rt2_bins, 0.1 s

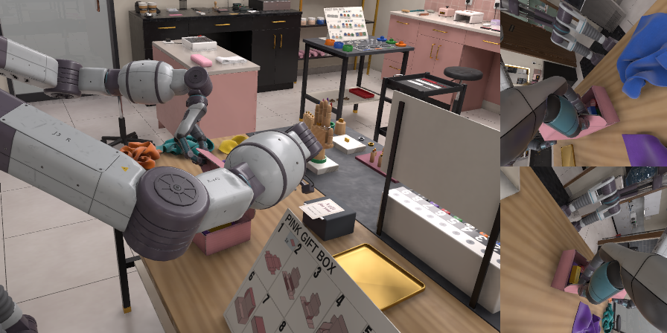R 684 -146 161, 29 53 -80, -94 30 -15, 0, tips 21 48 152, 28 64 153, 7 70 154. L 655 137 165, 30 -50 -81, 92 36 12, 0, tips 22 -49 152, 30 -66 154, 6 -69 153. Base. Camera 165 -1106 794, 42 79 -44, 89 -46 3

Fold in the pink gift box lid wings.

0 124 128 127 128 128 126 255 128 128 128 128 128 128 128 128 128 126 127 128 127 125 139 255 128 128 128 128 128 128 128 128 128 128 128 128
